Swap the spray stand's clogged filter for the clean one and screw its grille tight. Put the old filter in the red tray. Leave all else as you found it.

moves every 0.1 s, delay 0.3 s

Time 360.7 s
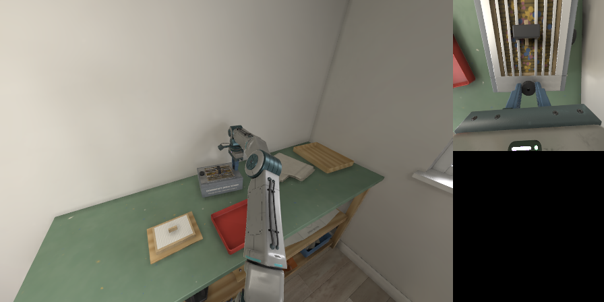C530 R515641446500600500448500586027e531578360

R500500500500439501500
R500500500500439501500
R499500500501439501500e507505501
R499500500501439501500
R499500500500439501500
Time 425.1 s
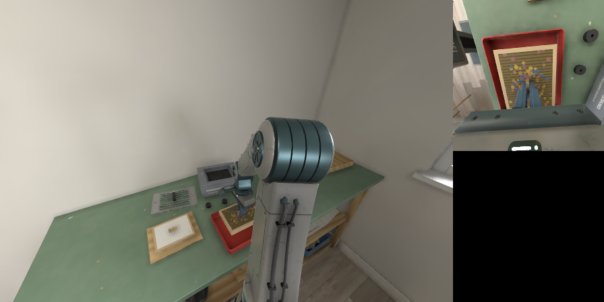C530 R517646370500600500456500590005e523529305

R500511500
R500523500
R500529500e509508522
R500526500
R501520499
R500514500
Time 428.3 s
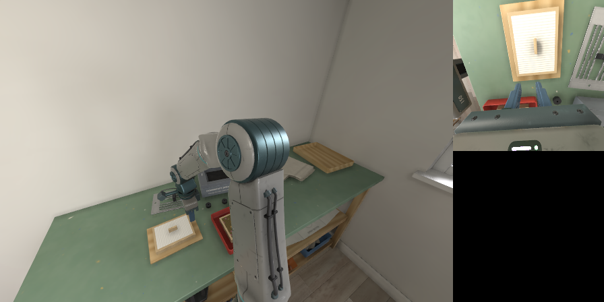C530 R454642362500600500455500589030e508532311

R483513498
R494508499
hold
R501500500500500500500
hold
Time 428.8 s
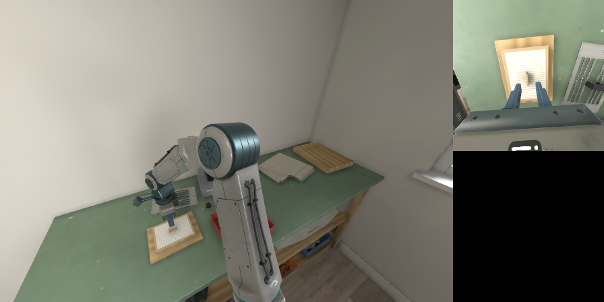C530 R442646360500600500454500589030e500536318

hold
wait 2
R501508498500500500496
R502517497e499505509
R503525497
R502525499
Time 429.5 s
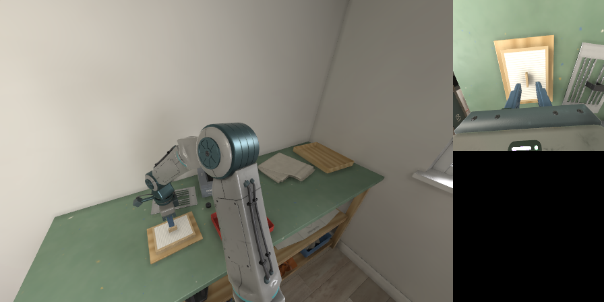C530 R442647360500600500454500589026e500536319

R501520499
R500514499
R500507500
hold
hold
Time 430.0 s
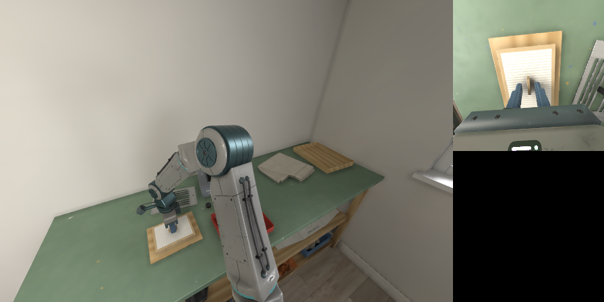C530 R443657359500600500454500589026e498539324

R500500500500500500474
hold
hold
hold
hold
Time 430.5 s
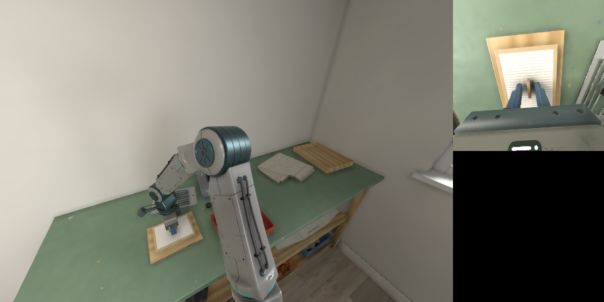C530 R443658359500600500454500589005e497540324

hold
R500485500500501500500
R500468500500502500500
R501452501500502500500
R502447503500502500500
R507448513500503500500
R514455525500504500500
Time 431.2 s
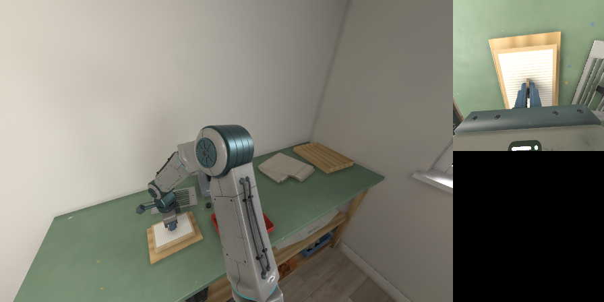C530 R443650359500600500456500590005e500536318

R522471538499504500500e513501506
R526486547499503499500
R529497551500503499500
R529500551501503500500
R529500551501503500500
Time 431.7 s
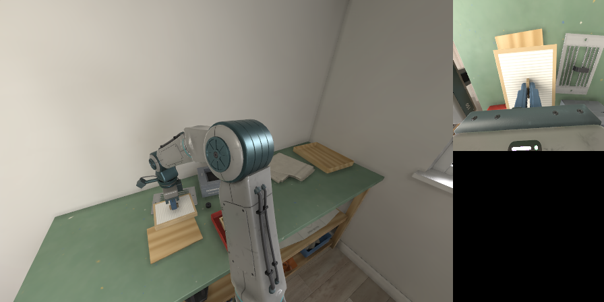C530 R449629370500600500461500592005e507533315

R530500552500503500500
R529501552500503500500
R529501551500503500500e510519530
R528500550501503500500e510521531
R529500551501503500500
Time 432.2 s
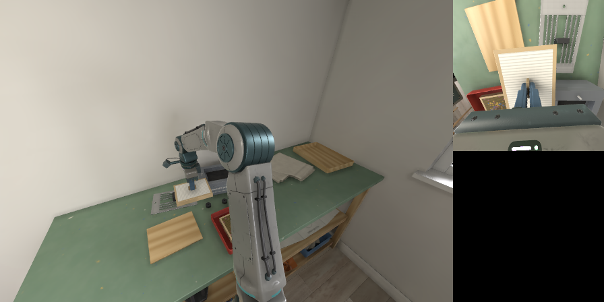C530 R466628398500600499466501594005e510540328

R529500551501503500500
R529500551500503500500
R529500551
R528502549500502500500
R521507537501502500500
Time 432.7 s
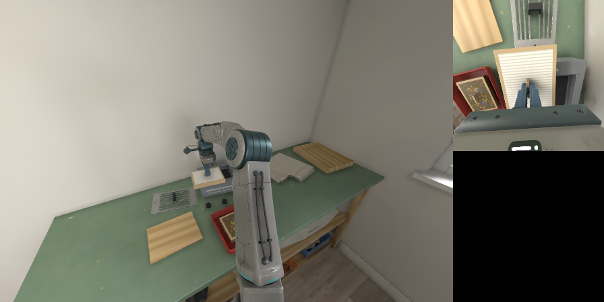C530 R481628424500600499471500596005e514553344

R513512523
R506510510
hold
hold
hold
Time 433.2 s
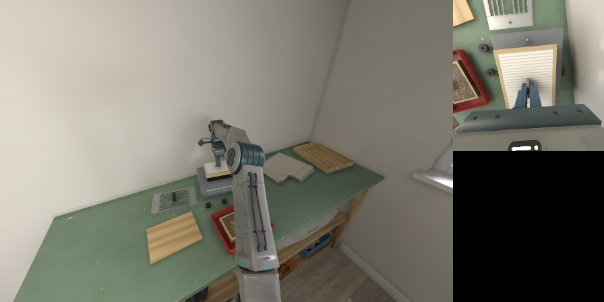C530 R490632439500600500473500596005e514566355

hold
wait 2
R499507500500501500500
R499514500
R500515500
R500511500
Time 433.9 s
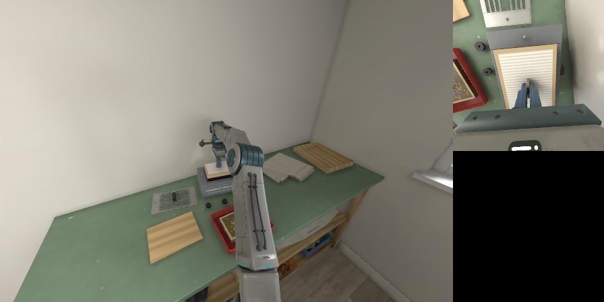C530 R491632440500600500473500596005e514566355

R500509500
R500511500
R500512500
R501512499e504504503
R500508500
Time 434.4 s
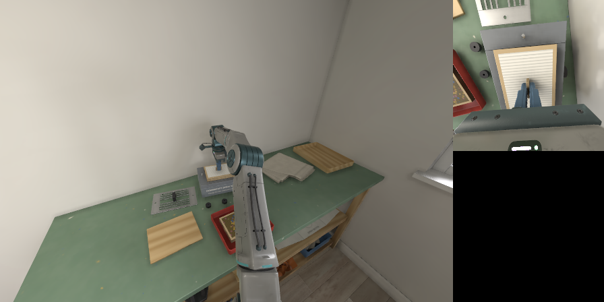C530 R490639440500600500474500597005e514568356

hold
hold
hold
R500501500500500500527
hold
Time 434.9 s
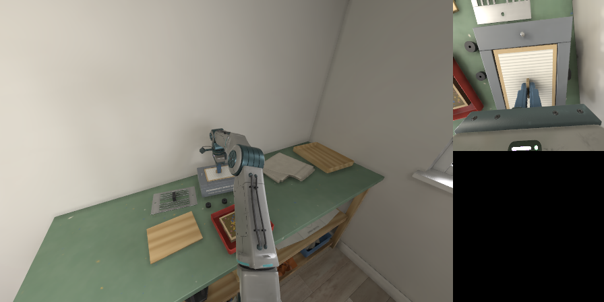C530 R490642440500600500474500597005e515569357

hold
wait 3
R500498500
R500489500
R499479499500498500508
R490474494500488500500
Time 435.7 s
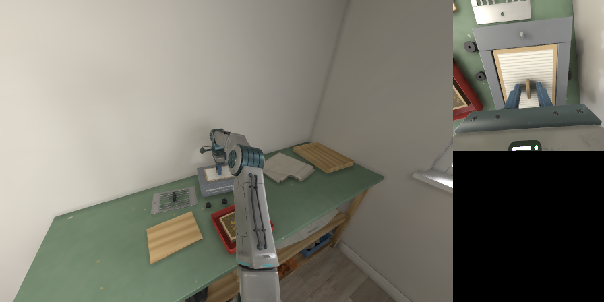C530 R490642440500600500474500597032e515569357

R477477488500478500500
R463486481500471500500
R454494477500469500500
R451500474500468500500
R449500474500468500500e487494495
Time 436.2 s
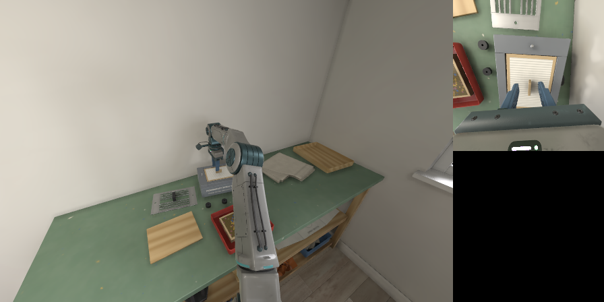C530 R482632436500600500450500587040e512564354

R449500474500468500500
R449500474500468500500
R450500474500468500500
R450500474500468500500
R451503475500468500500
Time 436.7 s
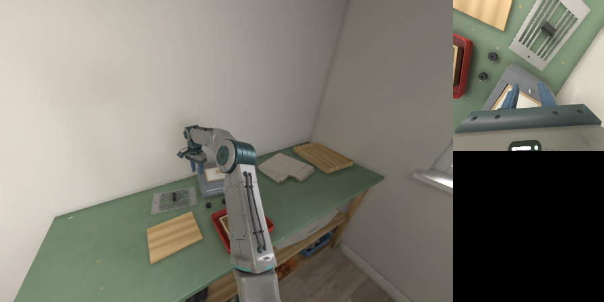C530 R457633423500600500412500547040e505561350

R452510475499468500500
R463525481499470500500e486514507
R475539487500474501500e493517511
R489542494500481501500
R496533497500489501500
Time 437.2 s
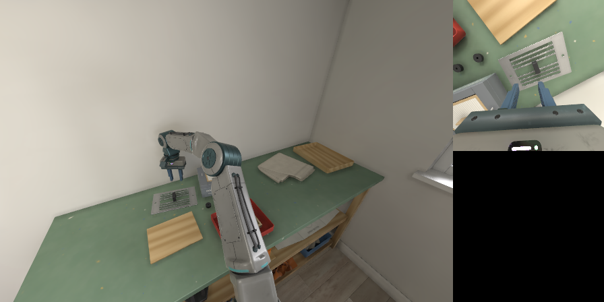C530 R433637411501600500400501493040e495564351

R499518500500495500500
R500507500
R500501500
hold
hold
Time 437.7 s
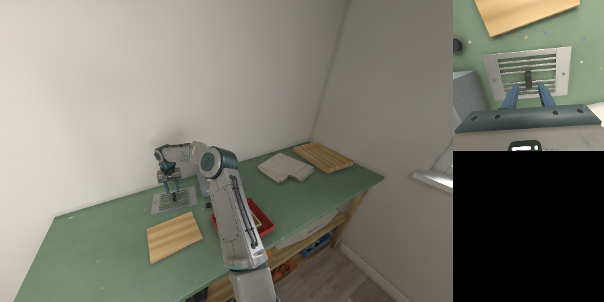C530 R430651410500600500404500474040e493569354

hold
hold
R500511500500500500494
R501521500
R501524500
R501517501
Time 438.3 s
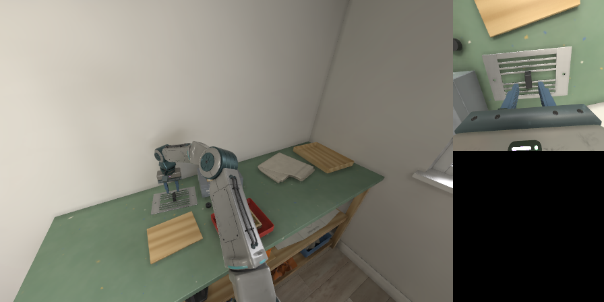C530 R430653410500600500403500474034e493570354

R500510500
hold
hold
R500499500500500500474
hold
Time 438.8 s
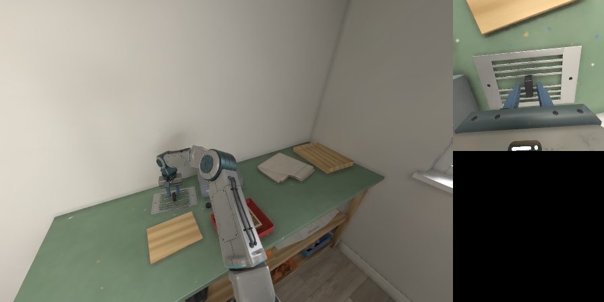C530 R430660410500600500403500474034e493572356

hold
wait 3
R500484500
R500467500
R500448500e505483490
R502442501e505483490
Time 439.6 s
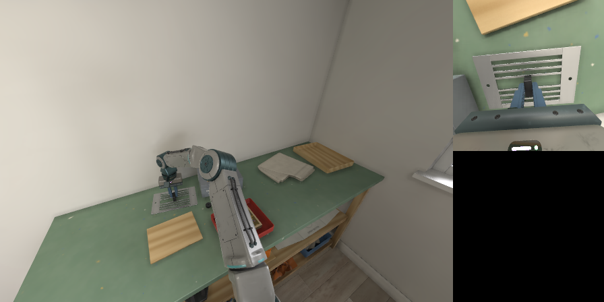C530 R430660410500600500403500474015e493572355

R510441505e507483490
R519446510e510485492
R533460517
R544475523
R552489526
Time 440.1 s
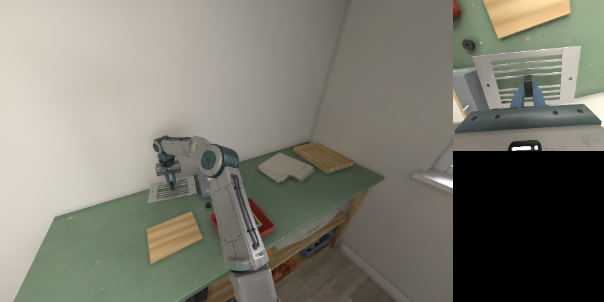C530 R433634411500600500403500474015e496564351

R553495527
R553499527
R553500528e526507507
R554499528
R554499527
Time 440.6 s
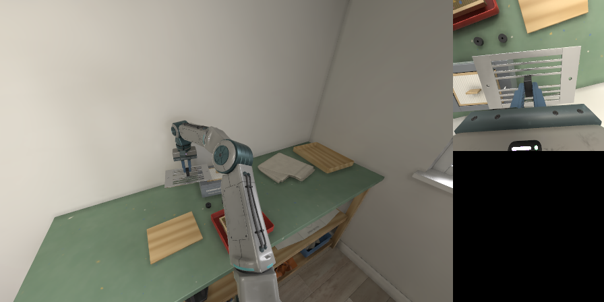C530 R456625422500600500404500474015e508562352

R554499527
R550501526
R537510519
R519518510
R506514502
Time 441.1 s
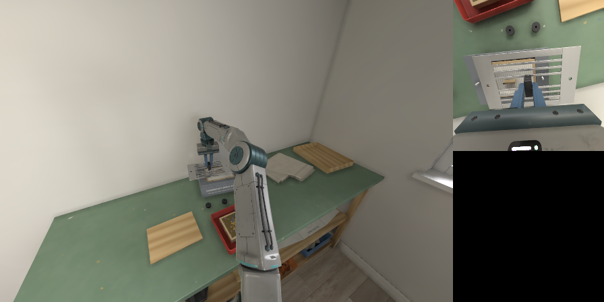C530 R485626437500600499404500474015e518568356

R501505500
hold
hold
hold
hold
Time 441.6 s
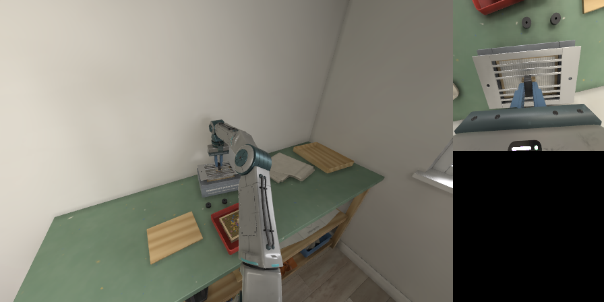C530 R491631440500600500403500474015e521570357

hold
R500502499
R500506499
R501508499
R501508499
R500509499
R500510500e505504502
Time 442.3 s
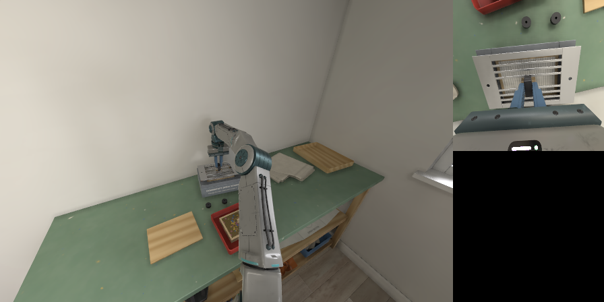C530 R490633440500600500403500474015e521570357

R500507500
hold
hold
R499501499500500500526
hold
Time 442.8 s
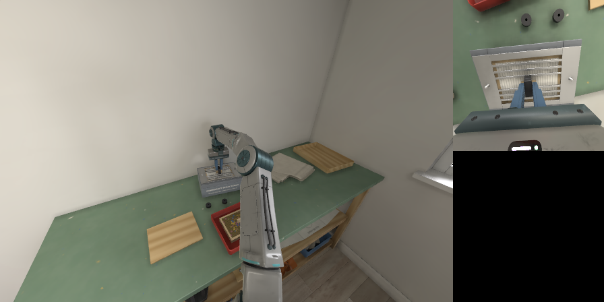C530 R491637440500600500403500474015e522571358

hold
hold
R501498500
R500490500
R501480498
R503476487500499500503
